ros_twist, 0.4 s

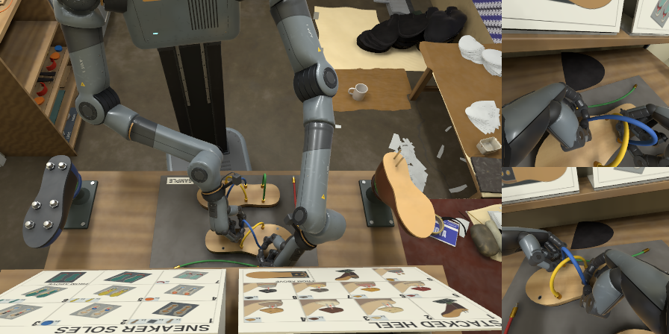R 546 71 53, 13 63 -76, 84 -48 -26, 0, tips 16 39 106, 25 53 108, 6 45 63, -14 43 56. L 617 109 54, -51 -53 -68, -86 34 38, 0, tips 16 -37 108, 24 -50 109, 6 -45 65, -13 -42 57. Base. Camera 866 6 998, -47 12 -87, 19 98 3

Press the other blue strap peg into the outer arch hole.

right_twist: {linear: {x: 0.000, y: -0.001, z: -0.003}, angular: {x: 0.00, y: 0.00, z: 0.00}}
right_gripper: {position: 0.000}
right_thumb: {thumb_x: 0.000, thumb_y: 0.000, thumb_z: 0.000}
right_index: {index_x: 0.000, index_y: 0.000, index_z: 0.000}
right_middle: {middle_x: 0.000, middle_y: 0.000, middle_z: 0.000}
right_ring: {ring_x: 0.000, ring_y: 0.000, ring_z: 0.000}
left_twist: {linear: {x: 0.002, y: -0.001, z: -0.003}, angular: {x: 0.00, y: 0.00, z: 0.00}}
left_gripper: {position: 0.000}
left_thumb: {thumb_x: 0.000, thumb_y: -0.005, thumb_z: -0.004}
left_index: {index_x: 0.000, index_y: 0.003, index_z: -0.003}
left_middle: {middle_x: 0.000, middle_y: 0.000, middle_z: 0.000}
left_ring: {ring_x: 0.000, ring_y: 0.000, ring_z: 0.000}
cmd_vel: {linear: {x: 0.000, y: 0.000}, angular: {z: 0.000}}
